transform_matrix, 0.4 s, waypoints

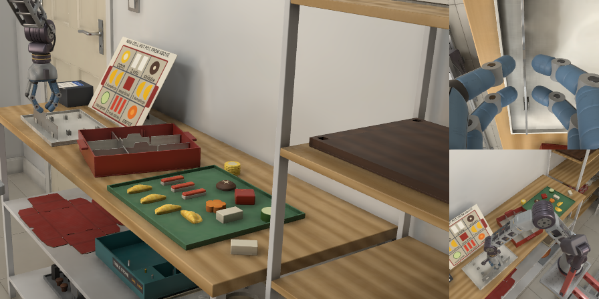R 680 351 84, 0 -1 -100, 100 -5 0, 15, tips 18 -16 147, 18 16 147, -18 16 147, -18 -15 147. Base. Camera -39 -1715 657, 55 78 -31, 82 -57 4
matrix: 0.054 0.999 0.000 0.680 0.999 -0.054 -0.007 0.351 -0.007 0.000 -1.000 0.084; gripper: 0.015; thumb: 0.018 -0.016 0.147; index: 0.018 0.016 0.147; middle: -0.018 0.016 0.147; ring: -0.018 -0.015 0.147
base: 0.000 0.000 0.000

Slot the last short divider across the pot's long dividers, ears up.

matrix: 0.054 0.999 -0.001 0.680 0.999 -0.054 0.004 0.350 0.004 -0.001 -1.000 0.051; gripper: 0.016; thumb: 0.018 -0.016 0.146
